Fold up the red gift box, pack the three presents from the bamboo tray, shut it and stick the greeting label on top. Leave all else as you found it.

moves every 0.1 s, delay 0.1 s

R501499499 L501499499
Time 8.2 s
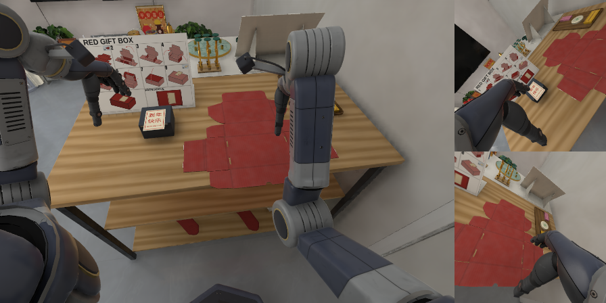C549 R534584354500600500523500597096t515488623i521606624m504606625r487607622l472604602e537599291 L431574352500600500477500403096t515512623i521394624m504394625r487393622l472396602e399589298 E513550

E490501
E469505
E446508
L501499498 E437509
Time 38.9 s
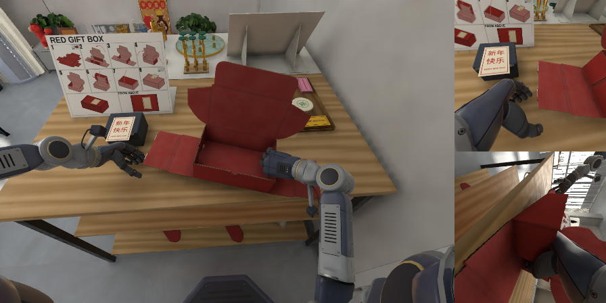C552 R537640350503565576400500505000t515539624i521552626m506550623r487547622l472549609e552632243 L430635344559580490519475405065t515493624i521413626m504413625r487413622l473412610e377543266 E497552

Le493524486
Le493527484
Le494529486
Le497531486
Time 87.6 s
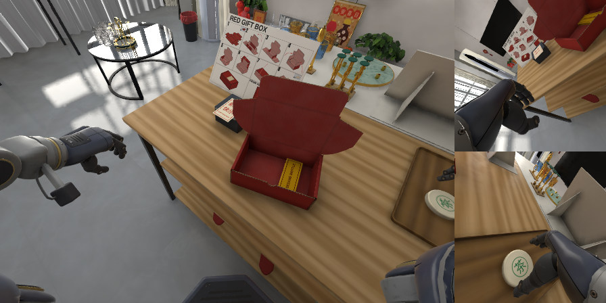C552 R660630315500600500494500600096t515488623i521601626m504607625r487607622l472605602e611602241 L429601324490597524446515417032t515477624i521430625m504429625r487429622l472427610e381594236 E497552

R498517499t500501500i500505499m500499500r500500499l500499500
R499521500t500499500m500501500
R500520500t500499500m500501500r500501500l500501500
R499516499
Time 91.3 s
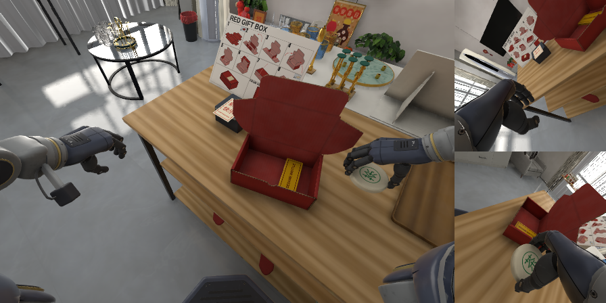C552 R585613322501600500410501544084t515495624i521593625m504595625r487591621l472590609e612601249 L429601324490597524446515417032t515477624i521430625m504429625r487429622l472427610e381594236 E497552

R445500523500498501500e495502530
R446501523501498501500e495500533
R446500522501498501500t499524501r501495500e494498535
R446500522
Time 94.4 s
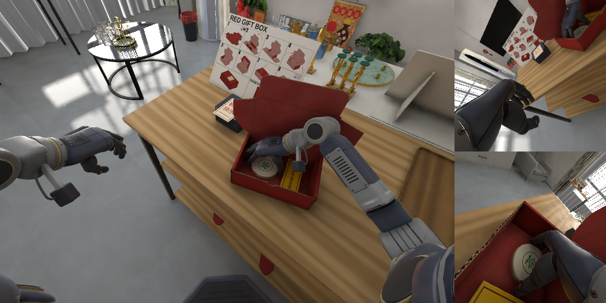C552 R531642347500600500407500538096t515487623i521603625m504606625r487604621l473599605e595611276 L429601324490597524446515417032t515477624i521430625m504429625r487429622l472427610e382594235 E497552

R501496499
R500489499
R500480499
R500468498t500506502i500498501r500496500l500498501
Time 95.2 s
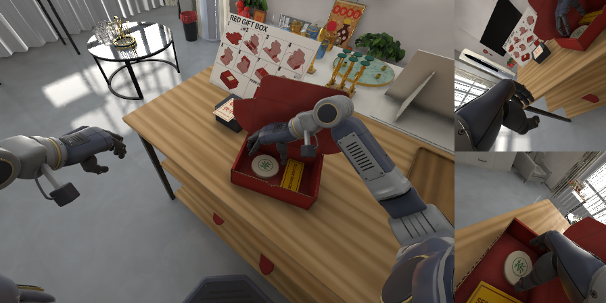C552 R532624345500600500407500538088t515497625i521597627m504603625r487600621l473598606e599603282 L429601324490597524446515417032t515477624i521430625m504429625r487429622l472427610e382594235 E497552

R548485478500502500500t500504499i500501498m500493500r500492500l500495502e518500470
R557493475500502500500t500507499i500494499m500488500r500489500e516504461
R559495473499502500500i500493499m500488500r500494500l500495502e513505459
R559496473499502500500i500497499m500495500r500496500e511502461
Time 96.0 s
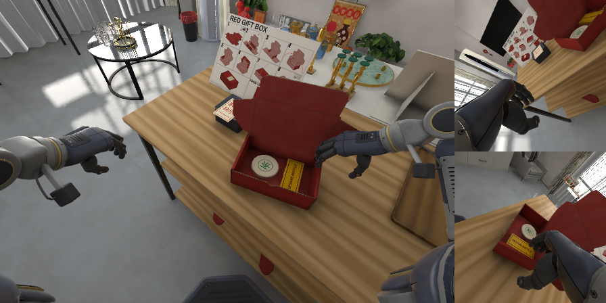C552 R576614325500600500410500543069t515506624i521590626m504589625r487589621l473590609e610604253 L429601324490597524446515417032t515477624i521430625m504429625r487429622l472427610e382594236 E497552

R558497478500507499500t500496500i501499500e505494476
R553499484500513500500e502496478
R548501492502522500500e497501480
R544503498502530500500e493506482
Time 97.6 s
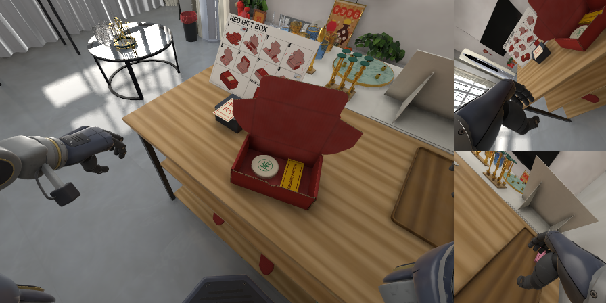C552 R657619320508599511559487579068t515505624i521588626m504588625r487589621l473590609e596617249 L429601324490597524446515417032t515477624i521430625m504429625r487429622l472427610e381594236 E497552

R525504507506535501500
R523505507507536501500
R523505507507536501500
R522504508507535502500e507492520
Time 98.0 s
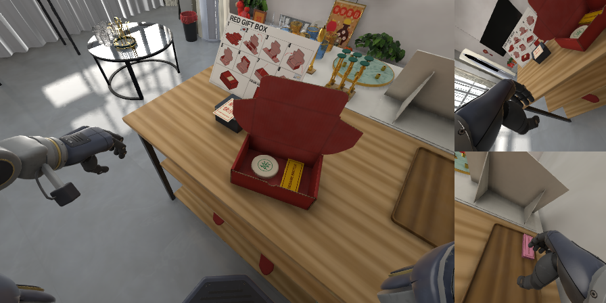C552 R669621323511598515592484536068t515505624i521588626m504588625r487589621l473590609e596617257 L429601324490597524446515417032t515477624i521430625m504429625r487429622l472427610e381594236 E497552

R522504508507535502500e510487522
R523504507507535502500
R522504507506535502500
R522505507506535502500
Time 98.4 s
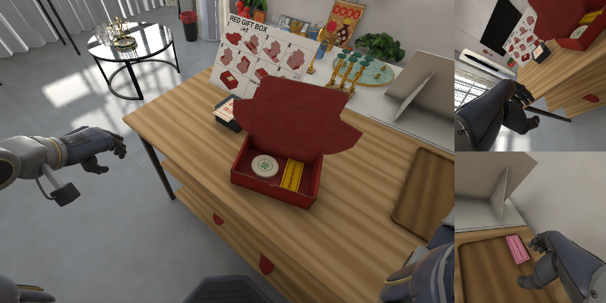C552 R679624326516597517598487483068t515505624i521588626m504588625r487589621l473590609e600610268 L429601324490597524446515417032t515477624i521430625m504429625r487429622l472427610e381594236 E497552

R522505507507535502500
R520506507506532501500
R517509507504525501500
R512512505503516501500
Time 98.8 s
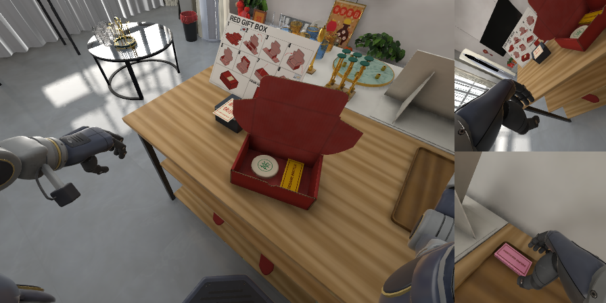C552 R689627329522596516578493438068t515505624i521588626m504588625r487589621l473590609e605596282 L429601324490597524446515417032t515477624i521430625m504429625r487429622l472427610e381594235 E497552

R507513503502508500500
R503510502
hold
hold
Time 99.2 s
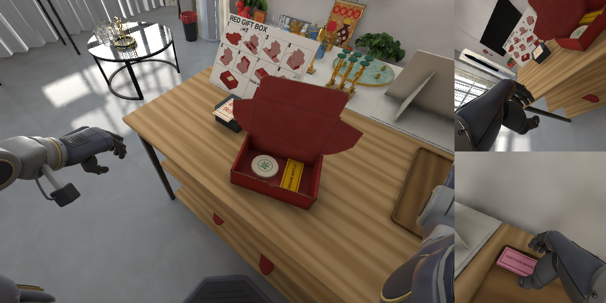C552 R692631331523596516571495430068t515505624i521588626m504588625r487589621l473590609e605592285 L429601324490597524446515417032t515477624i521430625m504429625r487429622l472427610e381594235 E497552

hold
hold
R500507497
R500514496
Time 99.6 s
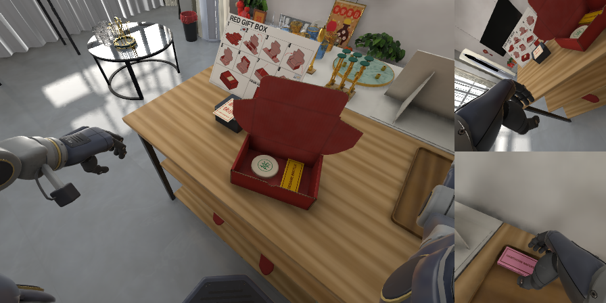C552 R692632331523596516571495430068t515505624i521588626m504588625r487589621l473590609e605592285 L429601324490597524446515417032t515477624i521430625m504429625r487429622l472427610e381594235 E497552

R500517496
R499516497t500504500i500497500m500496500r500496500l499497500
R499512498t500505500m500495500r500495500l499496500
R499507499i500496500m500495500r500495500l500497500
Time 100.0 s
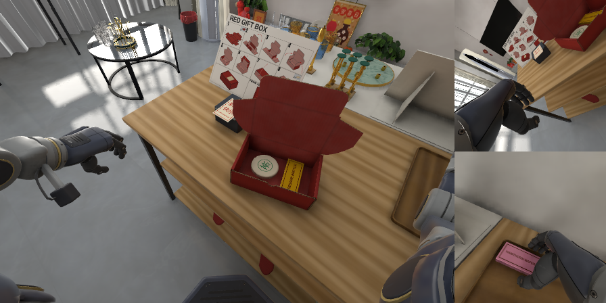C552 R692639330523596516571495430065t515507625i521587626m504586625r487587621l473587610e605594285 L429601324490597524446515417032t515477624i521430625m504429625r487429622l472427610e381594235 E497552

R498505500t500504500i500496500m500495500r500495500l500501499
R499504500t500504500i500496500m500495500r500495500l499503498
R500503499t500504500i500496500m500495500r500495500l499503498
R500500499t500504500i500495500m500495500r500495500l499508498
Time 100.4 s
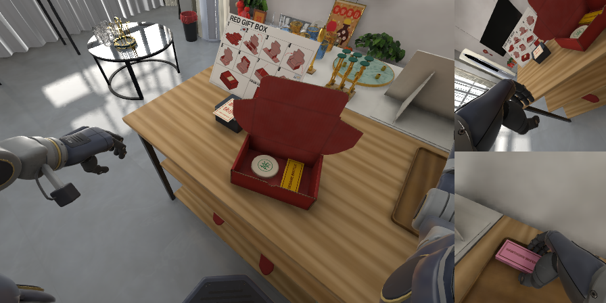C552 R692642330523596516571495430053t515513624i521582626m504579625r487580621l474582611e604594285 L429601324490597524446515417032t515477624i521430625m504429625r487429622l472427610e381594235 E497552

Rt500504500i500495500m500495500r500495500
Rt500504500i500495500m500495500r500495500
Rt500499500i500494500m500501500r500495500
Ri500494500r500500501
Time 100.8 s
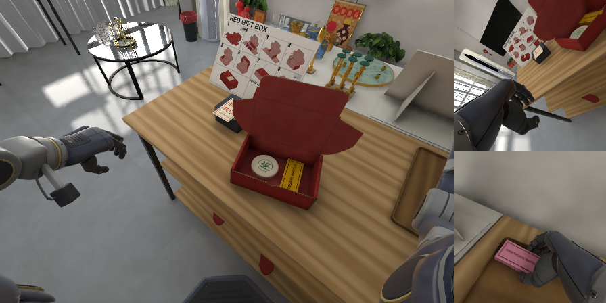C552 R692642330523596516571495430048t516514625i521577626m504576625r487575621l473590609e604594285 L429601324490597524446515417032t515477624i521430625m504429625r487429622l472427610e381594235 E497552

Rt500506499i500497499m500498499r500500501
Rt500516498i499495499m500495499r500499500
Rt501524496i499492498m500493499r500497499l500499500
Rt501523496i499489498r500496499
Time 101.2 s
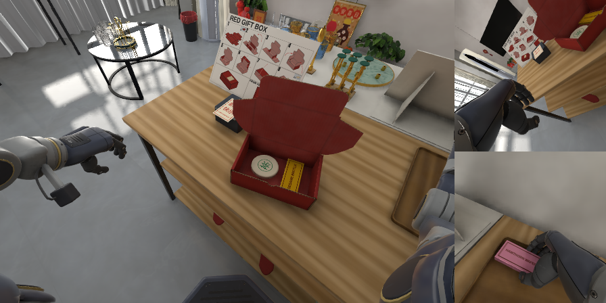C552 R692642330523596516571495430046t516515624i521576626m504575625r487575622l473590609e604594285 L429601324490597524446515417032t515477624i521430625m504429625r487429622l472427610e381594235 E497552

R499498499t501523496i500488498m500493499
R498493499l500498501
R497486498
R494478496
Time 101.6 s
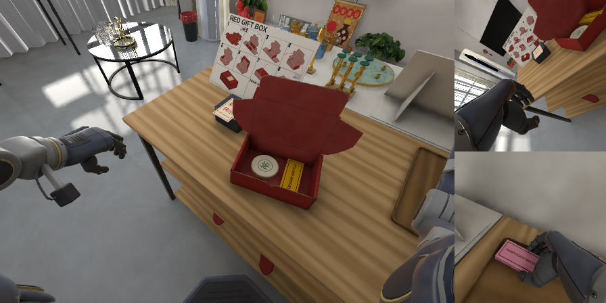C552 R691639330523596516571495430045t516516624i521576626m504575625r487574622l473588609e604595284 L429601324490597524446515417032t515477624i521430625m504429625r487429622l472427610e381594235 E497552

R489473493500499500500l500501500
R484472492499495500500e498516485
R482475490498489500500
R481482491496481499500
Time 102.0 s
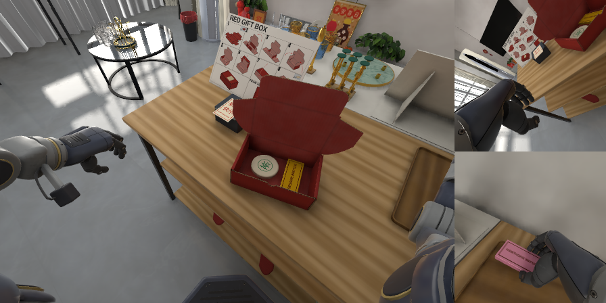C552 R685627327522596517577494436045t516516624i521576626m504575625r487574622l473588610e603601278 L429601324490597524446515417032t515477624i521430625m504429625r487429622l472427610e381594235 E497552

R481488493495474498500
R482492495495471498500
R483493495494470498500
R483493495494469498500
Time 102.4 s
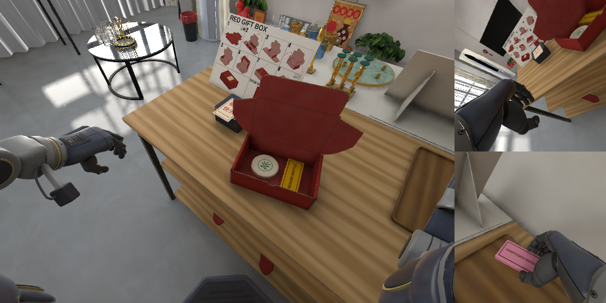C552 R677624325518597517596487474045t516516624i521576626m504575625r487574622l473588610e598612267 L429601324490597524446515417032t515477624i521430625m504429625r487429622l472427610e381594236 E497552

R482493495494468498500t499522496e492514475
R482493495494469497500e494510476
R483493495494469497500
R483494495494469498500
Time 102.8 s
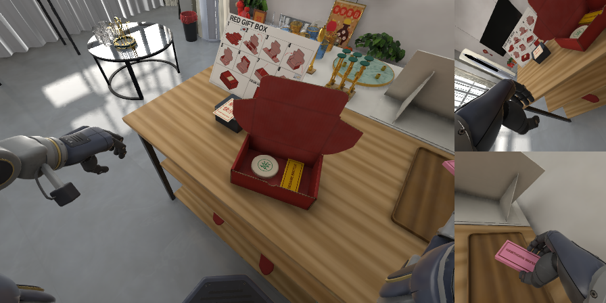C552 R669621323514598515596483522045t515516624i521576626m504575625r487574622l473588610e595617257 L429601324490597524446515417032t515477624i521430625m504429625r487429622l472427610e381594236 E497552

R482494495494469498500
R482493495494469498500
R482493495494469498500
R480494495495469499500
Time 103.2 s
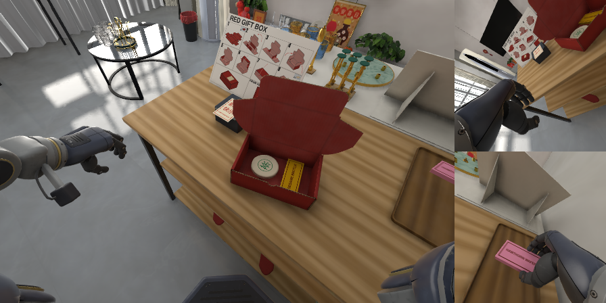C552 R662619322511599512579484560045t515516625i521576626m504575625r487574622l473588610e595618252 L429601324490597524446515417032t515477624i521430625m504429625r487429622l472427610e381594236 E497552

R476494495496468499500e506496488
R471494495496468499500e505497488
R467495495496469500500e504498492
R465495495497469500500e504497495
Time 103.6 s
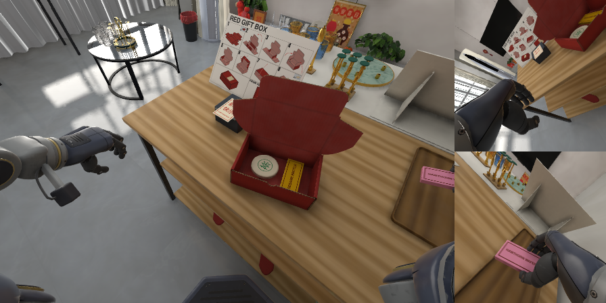C552 R649616320507599510537488592045t515516625i521576626m504575625r487574622l473588610e597617247 L429601324490597524446515417032t515477624i521430625m504429625r487429622l472427610e381594236 E497552

R465495496497468500500e505496496
R464496496497468500500e506495498
R464496496497468500500
R464496495496468501500
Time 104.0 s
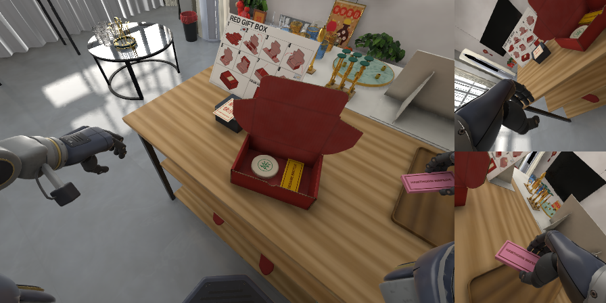C552 R633615318504600509489492599045t515516625i521576626m504575625r487574622l473588610e599615245 L429601324490597524446515417032t515477624i521430625m504429625r487429622l472427610e381594236 E497552

R464496496496468501500
R464496496497469500500
R463496496497469500500e509492505
R463495496496468500500e515486499
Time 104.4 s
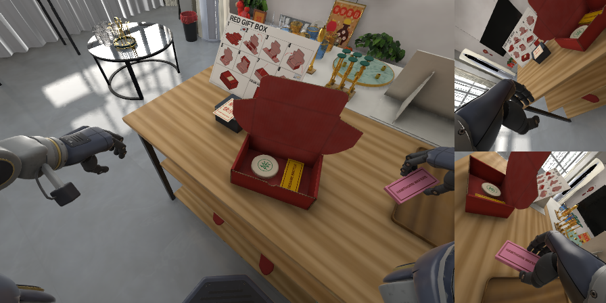C552 R617613317501600506445496583045t515516625i521576626m504575625r487574622l473588610e602612247 L429601324490597524446515417032t515477624i521430625m504429625r487429622l472427610e381594236 E497552

R464495496496469500500e519481495
R463496498497471501500e519480497
R460497502497475501500e517481501
R454498510498482500500e516481504
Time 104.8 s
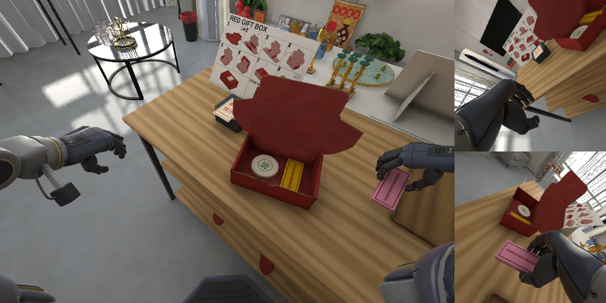C552 R603611316500600502417499555045t515516625i521576626m504575625r487574622l473588610e608606246 L429601324490597524446515417032t515477624i521430625m504429625r487429622l472427610e381594236 E497552

R449499517499490500500e511485511
R446500522499495501500e503494521
R445500524500496501500e498499530
R445501525500497500500e496500534
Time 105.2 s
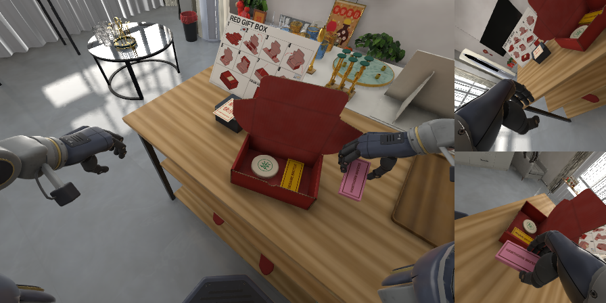C552 R581611324500600500409500542045t515516625i521576626m504575625r487574622l473588610e612601251 L429601324490597524446515417032t515477624i521430625m504429625r487429622l472427610e381594236 E497552

R445501525500498500500e494498536
R449504523500498500500e492499533
R457508520m501493498e490501528
R470512515
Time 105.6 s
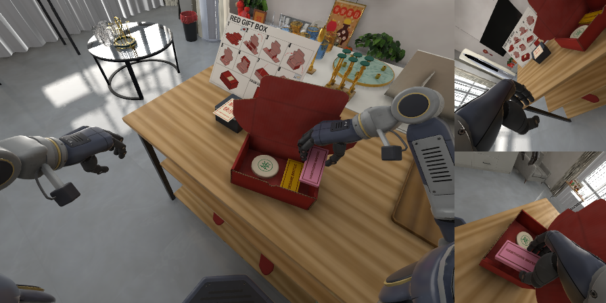C552 R558613335500600499407501538045t515516625i521576626m504575625r487574622l473588610e610600266 L429601324490597524446515417032t515477624i521430625m504429625r487429622l472427610e382594236 E497552

R483513509501500501500
R493509504
hold
hold
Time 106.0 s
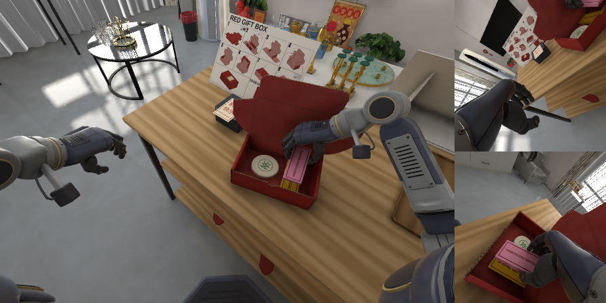C552 R551617338500600500407500538045t515515625i521575626m504575625r487574622l473588610e607602271 L429601324490597524446515417032t515477624i521430625m504429625r487429622l472427610e382594235 E497552

hold
hold
hold
R501500499
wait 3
R500508499
R500519499
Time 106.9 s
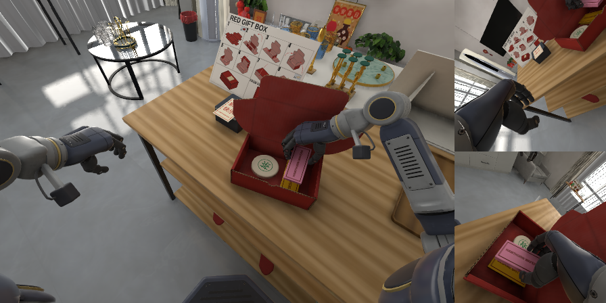C552 R552618338500600500407500538045t515515625i521575626m504575625r487574622l473588610e607602270 L429601324490597524446515417032t515477624i521430625m504429625r487429622l472427610e382594236 E497552

R500527499
R500530499
R501527499e495509491
R500521499
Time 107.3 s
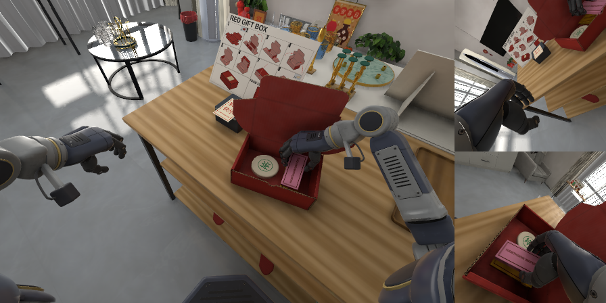C552 R552629338500600500407500538045t515515625i521575626m504575625r487574622l473588610e603608266 L429601324490597524446515417032t515477624i521430625m504429625r487429622l472427610e382594236 E497552

R500516499
R500512499
R500510499
R500508499
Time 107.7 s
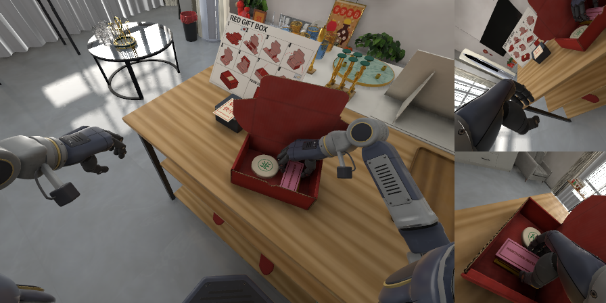C552 R552636338499600500407500538045t515515625i521575625m504575625r487574622l473588610e602610264 L429601324490597524446515417032t515477624i521430625m504429625r487429622l472427610e382594236 E497552

R500504499
hold
R500500499
hold
Rt500517497i500492499m500494498r500497499
Rt500506500i500497500m500498500r500499500
Rt500499500i500501500m500501500r500501500
Rt500498500i500502500m500502500r500503500l500502499
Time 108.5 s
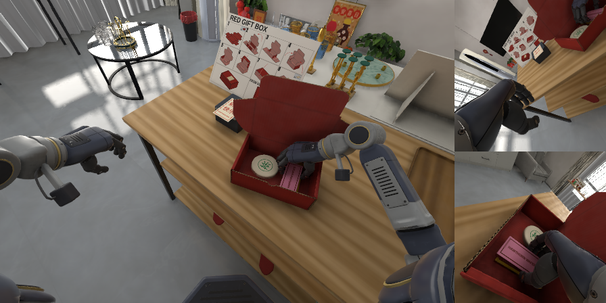C552 R552638339500600500407500538048t515513625i521577626m504576625r487576622l473588609e601611263 L429601324490597524446515417032t515477624i521430625m504429625r487429622l472427610e382594236 E497552

Rt500497500i500504500m500504500r500504500l500504499
Rt500496500i500504500m500505500r500505500l500505498
Rt500494500i500508500m500508500r500509500l500507497
Rt500496500l499506498
Rt500498500l500502499
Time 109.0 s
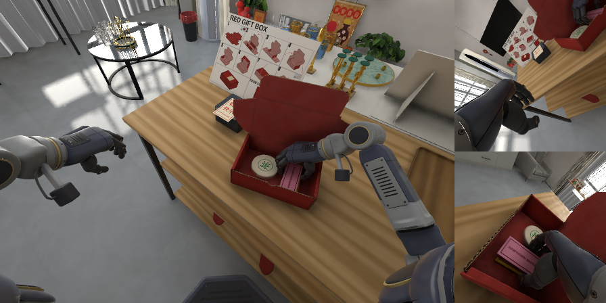C552 R552638338500600500407500538059t515509625i521583626m504582625r487583622l473591609e601611263 L429601324490597524446515417032t515477624i521430625m504429625r487429622l472427610e382594236 E497552

Rl499501500
Rl500497501
R500498499t500501500l500496501
R500495499
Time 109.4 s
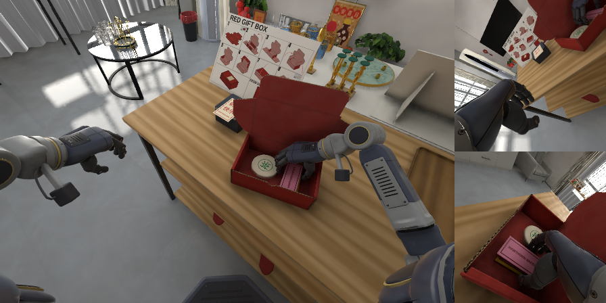C552 R552638338500600500407500538063t515508625i521585626m504585625r487586622l472592608e601611263 L429601324490597524446515417032t515477624i521430625m504429625r487429622l472427610e382594236 E497552

R500488499l500497501
R500481499
R500470497l500499500
R498461496500501500500
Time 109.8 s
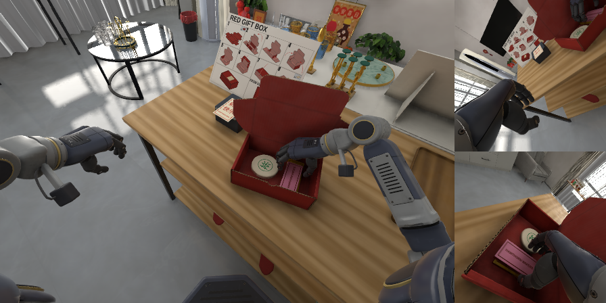C552 R552630338500600500407500538062t515508625i521585626m504585625r487586622l473587610e603608265 L429601324490597524446515417032t515477624i521430625m504429625r487429622l472427610e382594236 E497552

R493455498502505501500e510483514
R487453500504510502500t500499500r500499500e509483514
R481454504505517503500t500504500i500498500m500499500
R475456508507522504500t500501500i500499500l500499500
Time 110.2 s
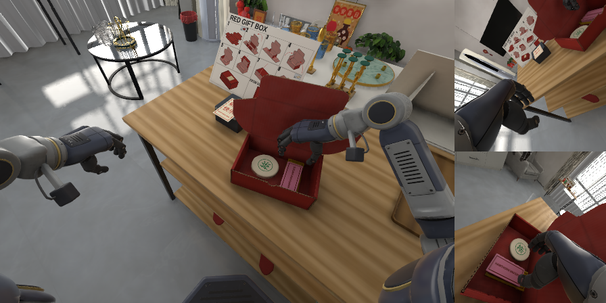C552 R546610339498600505414495551062t515508625i521585626m504585625r487585622l473587609e607601271 L429601324490597524446515417032t515477624i521430625m504429625r487429622l472427610e381594236 E497552

R472457510508524505500t500505500i500497500m500498500
R472458510508525506500t500499500i499500500m499500500
R473458510508525505500i500501500m500501500
R473458510508525505500i500501500m500501500
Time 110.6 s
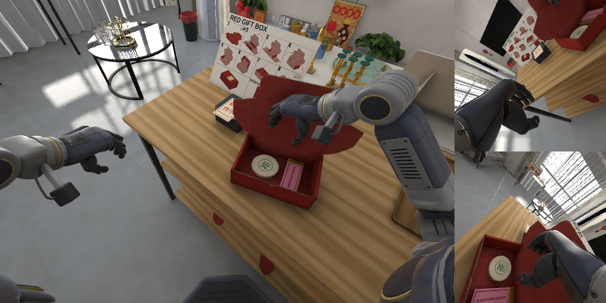C552 R536594344495598517436484575058t515511625i521583626m504584625r487585622l473586609e606597280 L429601324490597524446515417032t515477624i521430625m504429625r487429622l472427610e382594236 E497552

R472458510508525505500
R472459509508524505500e477461547
R476465508508521505500e476463539
R483474506506516504500
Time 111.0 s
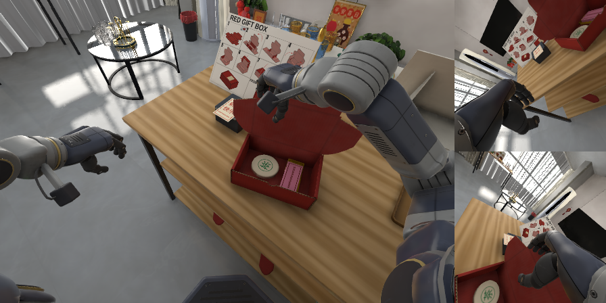C552 R523574349497595532471469591060t515509625i521584626m504584625r487585622l473586609e596579303 L429601324490597524446515417032t515477624i521430625m504429625r487429622l472427610e382594235 E497552

R492486502503509502500
R498495500
hold
hold
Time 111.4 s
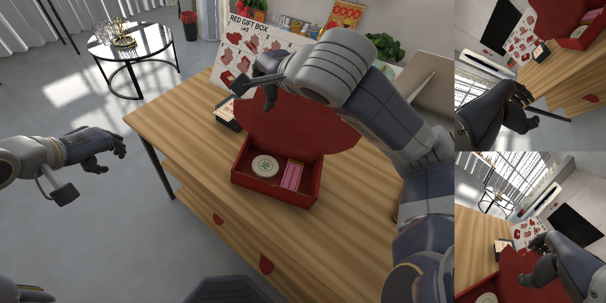C552 R520571350498594534479466592060t515509625i521584626m504584625r487585622l473586609e592575307 L429601324490597524446515417032t515477624i521430625m504429625r487429622l472427610e382594235 E497552

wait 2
R501500498
hold
R501500499
hold
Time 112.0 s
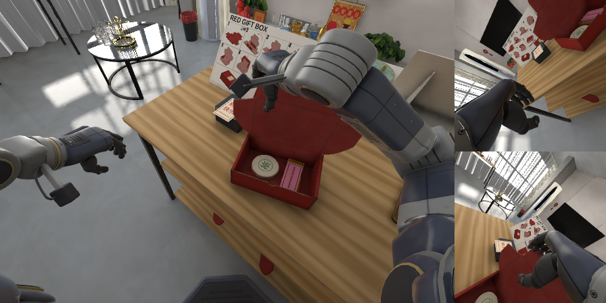C552 R520571350498594534479466592060t515509625i521584626m504584625r487585622l473586609e592575307 L429601324490597524446515417032t515477624i521430625m504429625r487429622l472427610e382594235 E497552

hold
B500500499
B499503492
B499507478
B498512461
B497517448
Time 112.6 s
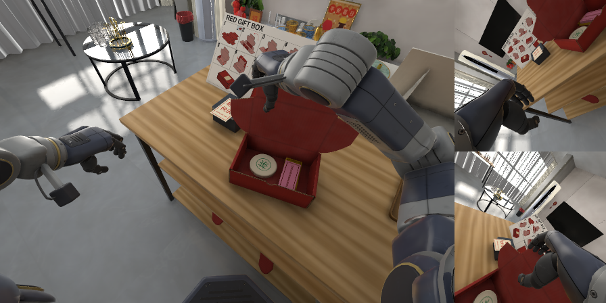C552 R520571350498594534479466592060t515509625i521584626m504584625r487585622l473586609e593575305 L429601324490597524446515417032t515477624i521430625m504429625r487429622l472427610e381594237 E497552

B497520439
B497522433
B497522431
B497521433
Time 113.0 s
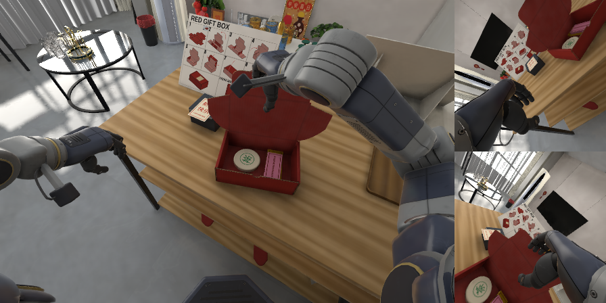C552 R520571350498594534479466592060t515509625i521584626m504584625r487585622l473586609e592575307 L429601324490597524446515417032t515477624i521430625m504429625r487429622l472427610e382594236 E497552

R501500499 B497519440
B497516451
B498511464
B499506480
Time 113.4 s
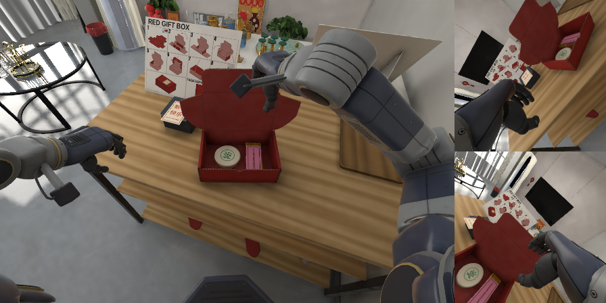C552 R520571350498594534479466592060t515509625i521584626m504584625r487585622l473586609e593575307 L429601324490597524446515417032t515477624i521430625m504429625r487429622l472427610e382594236 E497552

hold
hold
hold
hold
